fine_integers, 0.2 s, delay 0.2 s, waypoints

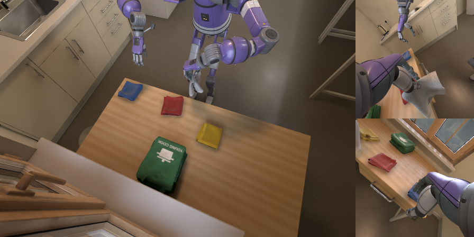R 463 -247 982, 0 0 -100, 99 17 0, 55, tips 15 12 124, 21 81 125, 4 82 125, -12 82 122. L 494 83 1004, 0 0 -100, -7 100 0, 3, tips 15 -32 125, 22 -51 126, 3 -49 126, -12 -47 121. Base. Camera 1107 332 1816, -37 -24 -90, -39 92 -8
46278,-24701,98203,-20203,-24034,7,5474,1523,1204,12405,2075,8142,12530,391,8215,12480,-1223,8230,12189,49392,8269,100395,-1034,31383,-7,302,1505,-3226,12458,2164,-5121,12595,283,-4934,12638,-1246,-4701,12132,0,0,0

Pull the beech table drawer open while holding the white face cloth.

44904,-22761,94907,-20877,-24826,-1909,3111,1523,2404,12405,2073,6910,12535,392,7005,12483,-1221,6998,12194,49391,8278,100411,-891,31404,63,0,2205,-7878,9863,1774,-2236,10995,601,-3317,11666,-1239,-4779,12115,28,-6,-3
